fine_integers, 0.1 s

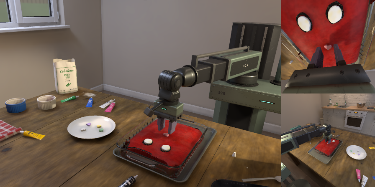R 584 -165 80, 0 0 -100, -8 -100 0, 33. Camera 1282 133 495, -80 -48 -35, -52 85 3
58428,-16527,7954,-31372,1294,-19,3279

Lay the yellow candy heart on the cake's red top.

58726,-18730,7954,-31397,199,-18,3279
